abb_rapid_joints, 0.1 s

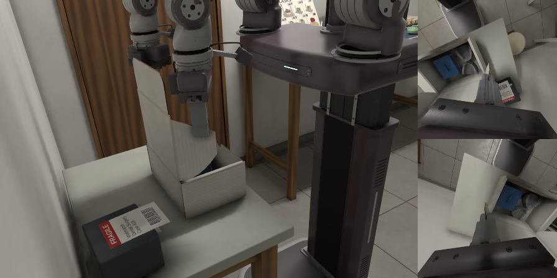R joints -9 12 39 95 -1 33 -23, 416 -135 1062, 1 0 -100, -54 84 -1, 2. L joints -10 20 23 106 -1 31 -21, 414 131 1064, 0 1 -100, 53 85 1, 2. Torso joints 840. Base. Camera 647 672 1346, -37 -81 -46, -89 45 -8
T_ROB_R: MoveAbsJ [-8.8,11.8,39.0,95.5,-0.6,33.4,-23.4], vmax, fine, tool0;
T_ROB_R: g_MoveTo 2.1;
T_ROB_L: MoveAbsJ [-9.6,20.2,23.3,105.8,-0.9,30.6,-21.4], vmax, fine, tool0;
T_ROB_L: g_MoveTo 2.1;
Set_torso [839.7];
Set_base [0.0,0.0,0.0];

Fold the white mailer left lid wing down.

T_ROB_R: MoveAbsJ [-11.4,10.9,39.3,96.6,0.0,32.8,-3.9], vmax, fine, tool0;
T_ROB_R: g_MoveTo 3.4;
T_ROB_L: MoveAbsJ [-12.1,19.7,23.6,106.3,0.1,30.4,-2.3], vmax, fine, tool0;
T_ROB_L: g_MoveTo 3.4;
Set_base [0.0,0.1,0.0];
